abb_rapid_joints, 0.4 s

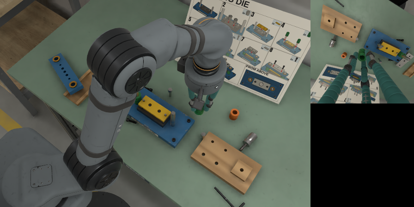R joints 40 -27 19 105 -18 65 -97, 513 -183 178, 2 -1 -100, -92 40 -2, 28. Torso joints 784. Camera 111 -365 970, 36 32 -88, 61 -79 -4
MoveAbsJ [40.3,-26.7,18.6,105.0,-18.0,64.9,-97.4], vmax, fine, tool0;
g_MoveTo 27.7;
Set_torso [784.0];

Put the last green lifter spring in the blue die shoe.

MoveAbsJ [39.1,-34.4,10.9,118.5,-16.2,59.3,-80.3], vmax, fine, tool0;
g_MoveTo 0.0;
